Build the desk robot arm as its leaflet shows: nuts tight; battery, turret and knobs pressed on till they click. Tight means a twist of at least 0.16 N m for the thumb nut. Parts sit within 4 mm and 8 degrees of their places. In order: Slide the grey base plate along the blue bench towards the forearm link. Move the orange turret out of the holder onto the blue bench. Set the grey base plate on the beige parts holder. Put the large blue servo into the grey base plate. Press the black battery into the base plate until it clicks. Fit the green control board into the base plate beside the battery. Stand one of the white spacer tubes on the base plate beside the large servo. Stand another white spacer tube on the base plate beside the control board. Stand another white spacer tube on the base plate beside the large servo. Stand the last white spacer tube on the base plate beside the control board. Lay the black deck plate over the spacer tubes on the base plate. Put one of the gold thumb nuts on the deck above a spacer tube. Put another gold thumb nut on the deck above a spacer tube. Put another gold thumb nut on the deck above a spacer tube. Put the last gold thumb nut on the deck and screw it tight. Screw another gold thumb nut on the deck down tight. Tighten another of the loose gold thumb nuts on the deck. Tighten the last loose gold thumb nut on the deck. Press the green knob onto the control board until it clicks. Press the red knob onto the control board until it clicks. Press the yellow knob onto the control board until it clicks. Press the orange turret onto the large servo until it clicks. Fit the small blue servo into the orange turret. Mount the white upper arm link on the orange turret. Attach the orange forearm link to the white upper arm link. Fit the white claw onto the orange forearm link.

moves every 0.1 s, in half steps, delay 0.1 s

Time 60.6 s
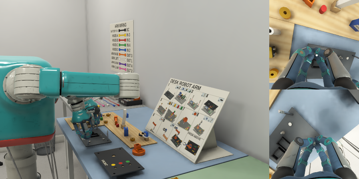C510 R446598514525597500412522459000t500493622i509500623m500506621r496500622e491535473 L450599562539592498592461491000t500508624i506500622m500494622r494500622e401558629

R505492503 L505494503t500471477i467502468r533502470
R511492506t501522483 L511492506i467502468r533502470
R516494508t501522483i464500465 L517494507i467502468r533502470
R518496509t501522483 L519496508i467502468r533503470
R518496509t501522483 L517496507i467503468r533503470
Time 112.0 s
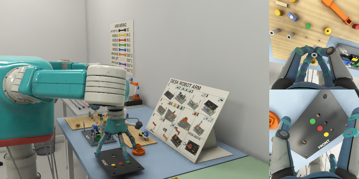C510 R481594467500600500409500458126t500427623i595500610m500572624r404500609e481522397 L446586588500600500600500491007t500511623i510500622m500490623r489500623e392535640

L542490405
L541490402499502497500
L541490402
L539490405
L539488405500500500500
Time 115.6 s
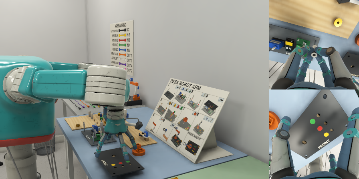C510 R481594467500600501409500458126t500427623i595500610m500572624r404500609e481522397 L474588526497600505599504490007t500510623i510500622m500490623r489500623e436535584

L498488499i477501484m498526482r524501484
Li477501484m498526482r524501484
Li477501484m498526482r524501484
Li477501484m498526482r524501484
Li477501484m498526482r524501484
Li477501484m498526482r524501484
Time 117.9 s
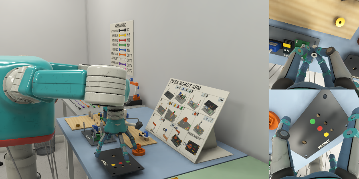C510 R481594467500600501409500458126t500427623i595500610m500572624r404500609e481522397 L473593526496600504599504489007t500510623i510500622m500490623r489500623e436538585

L500534500t499485491i480501488m497523486r521501487
L500522500t499487492i483501490m498520488r518501489
L499510502t500495497i493500496m499508496r507500496
Lt500501500i501500500m500499500r499500500
Lt500502500i502500500m500498500r498500500
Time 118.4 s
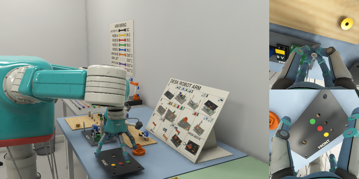C510 R481594467500600501409500458126t500427623i595500610m500572624r404500609e481522397 L473600526496600504599504489008t500511623i510500623m500490624r489500623e435542584

Lt500503500i503500500m500497500r498500500
Lt500504500i504500500m500496500r497500500
L498498499t500504500i505500500m500495499r496500500
Lr496500500
Lr498500500
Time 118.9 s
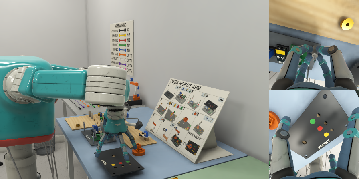C510 R481594467500600501409500458126t500427623i595500610m500572624r404500609e481522397 L473600526496600504599504489017t500516623i514500623m500485623r484500623e435542584

hold
L498496499
L498482499
L500464500t500503500i504500500m500497500r497500500
L500452500
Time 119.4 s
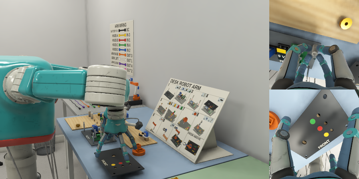C510 R481594467500600501409500458126t500427623i595500610m500572624r404500609e481522397 L473598526496600504599504489021t500517623i517500623m500483623r482500623e435541584

L496446503
L488458523r499500500
L477474547498498499500
L469486572
L461492586
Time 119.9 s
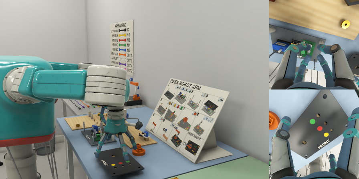C510 R481594467500600501409500458126t500427623i595500610m500572624r404500609e481522397 L470588533497600503599503490026t500520623i520500623m500480623r480500623e434536591

L457496593500500500500
L456496595498500499500
L457496593
L457496593
L457496593500498500500
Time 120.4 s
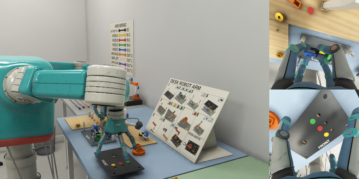C510 R481594467500600501409500458126t500427623i595500610m500572624r404500609e481522397 L459588558498600502599502490027t500520623i520500623m500480623r480500623e422536616

L456494595
L456494595
L460496592498500499500
L460496592
L457496593
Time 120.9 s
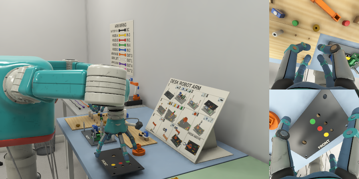C510 R481594467500600501409500458126t500427623i595500610m500572624r404500609e481522397 L448587584499600500600501491027t500520623i520500623m500480623r480500623e401534635

L459494589
L463494582500498500500
L468496569
L475496555498500499500
L482496538
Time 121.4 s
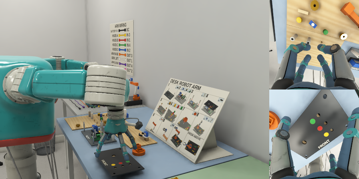C510 R481594467500600501409500458126t500427623i595500610m500572624r404500609e481522397 L439587606499600500600501491027t500520623i520500623m500480623r480500623e379530645

L487496525
L493498512
hold
hold
hold
L498516495
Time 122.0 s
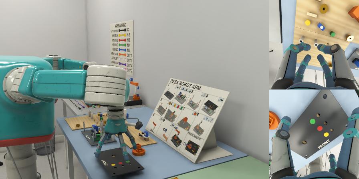C510 R481594467500600501409500458126t500427623i595500610m500572624r404500609e481522397 L437586611499600499600501491027t500520623i520500623m500480623r480500623e373528647

L499534493
L499548493
L498552495t500496500i497500500m500503500r504500500
L498540495501500498500t500495500i496500500m500504500r505500500
L498526499t500495500m500504500r505500500
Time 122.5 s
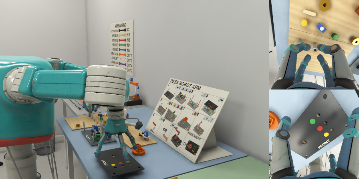C510 R481594467500600501409500458126t500427623i595500610m500572624r404500609e481522397 L437596609499600499600501491026t500519623i520500623m500480623r480500623e375533646

L498512499t500495500i496500500m500504500r506500500
Lt500495500i496500500m500504500r506500500
Lt500495500i496500500m500504500r506500500
Lt500495500i496500500m500505500r506500499
Li496500500m500505500r506500499
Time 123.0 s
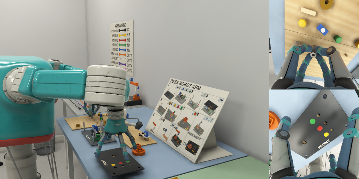C510 R481594467500600501409500458126t500427623i595500610m500572624r404500609e481522397 L437600609500600500600500491012t500511623i514500623m500486623r488500624e375535646

Lt500500499i495500500m500500499r501500499
Lt500493495i491500495m500510494r511500494
Lt500486491i482500489m500519488r520500487
L498496499
L498486499t500487493i484500490m500518490
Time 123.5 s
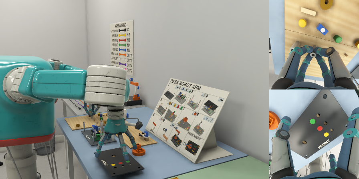C510 R481594467500600501409500458126t500427623i595500610m500572624r404500609e481522397 L437600609500600500600500491008t500509622i512500623m500488622r490500623e375535646

L498472499
L497464489502496501500
L498462474502494501500
L498466444500492500500
L498472419500490500500
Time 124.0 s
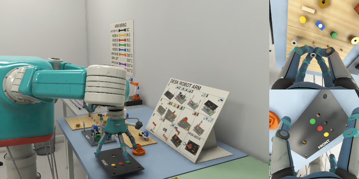C510 R481594467500600501409500458126t500427623i595500610m500572624r404500609e481522397 L436594607500600500600500494007t500509623i511500622m500488622r490500623e376533646

L498474406500488500500
L496474402500488500500
L496474402500490500500
L495474404500490500500
L496476405500488500500
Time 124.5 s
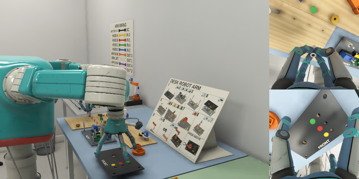C510 R481594467500600500409500458126t500427623i595500610m500572624r404500609e481522397 L435587582500600501600500504007t500509623i511500622m500488622r490500623e392535640

L496476410500488500500
L496478418500490500500
L496484432500492500500
L498496453500494500500
L498508470500494500500
